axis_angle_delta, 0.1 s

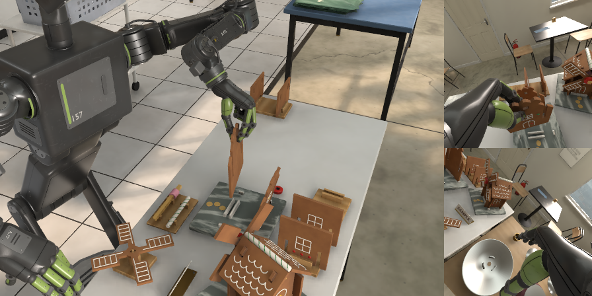R 462 -410 281, -1 -1 -100, 87 50 -1, 96, tips 15 -12 123, 21 106 124, 4 106 125, -13 107 122, -28 104 102. L 451 155 267, 18 -30 -94, -88 -48 -2, 1, tips 15 -39 125, 25 -54 126, 6 -56 125, -10 -43 56, -22 -42 51. Base. Camera 1018 -634 954, -49 63 -60, 79 61 0

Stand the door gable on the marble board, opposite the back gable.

right position: 0.0 0.0 0.0; rotation: -0.90 -0.44 -0.03 0.1; thumb: 0.0 0.0 0.0; index: 0.0 0.0 0.0; ring: 0.0 0.0 0.0; little: 0.0 0.0 0.0
left position: -0.6 -0.5 -4.7; rotation: 0.01 0.09 -1.00 8.7; gripper: 0.0; thumb: 0.5 -2.5 -1.1; index: -0.4 1.4 -0.6; middle: -0.1 1.0 -0.5; ring: 0.0 0.0 0.0; little: 0.0 0.0 0.0
